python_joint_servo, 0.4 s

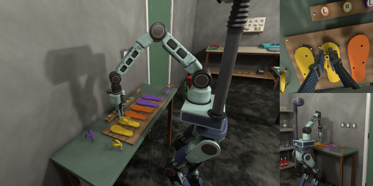R joints -9 41 25 100 -23 44 40, 480 231 52, 0 0 -100, 10 -100 0, 14. Torso joints 346. Base. Camera -40 858 612, 44 -78 -44, -88 -47 -6
arm.servo_j([-0.149, 0.715, 0.436, 1.747, -0.409, 0.772, 0.691])
arm.gripper.move(0.014)
torso.move(0.346)
base.move(0.000, 0.000, 0.000)

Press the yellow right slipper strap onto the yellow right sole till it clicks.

arm.servo_j([-0.147, 0.699, 0.437, 1.755, -0.402, 0.776, 0.689])
arm.gripper.move(0.000)
